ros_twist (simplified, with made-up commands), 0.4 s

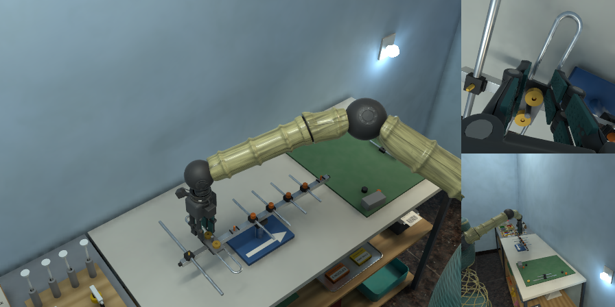R 843 218 950, 0 -1 -100, -6 -100 1, 31. Base. Camera 51 966 2231, 50 -55 -67, -74 -67 0

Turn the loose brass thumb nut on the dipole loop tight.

twist: {linear: {x: -0.015, y: 0.039, z: -0.001}, angular: {x: 0.00, y: 0.01, z: 1.98}}
gripper: {position: 0.031}
cmd_vel: {linear: {x: 0.000, y: 0.000}, angular: {z: 0.000}}
